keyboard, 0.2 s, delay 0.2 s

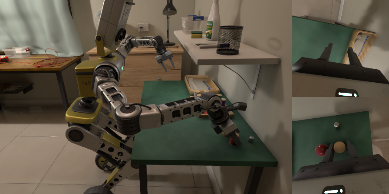R 335 470 606, 57 82 5, 9 0 -100, 39. L 158 382 1306, 42 91 -3, 90 -42 -6, 49. Base. Camera 1212, -1 42 91, 100 3 0

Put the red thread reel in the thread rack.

R> x39
